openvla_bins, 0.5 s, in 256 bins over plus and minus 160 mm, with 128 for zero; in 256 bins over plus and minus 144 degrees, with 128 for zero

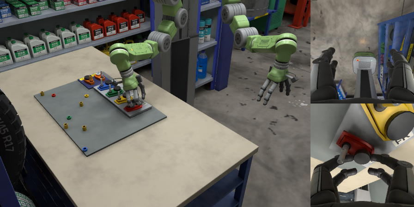R -74 -5 1410, 32 82 48, 17 -55 82, 33, tips 18 -25 131, 18 24 131, -18 21 130, -18 -20 130. L 544 -35 1390, 1 83 56, -86 30 -42, 126, tips 18 74 147, 18 -74 147, -18 -74 147, -18 74 147. Base. Camera 826, -1 -83 -55

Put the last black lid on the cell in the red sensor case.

128 128 128 128 128 128 77 128 124 129 128 133 129 128 131 128 128 125 128 128 128 128 128 128 128 255 128 128 128 128 128 128 128 128 128 128 128 128 128 128 128
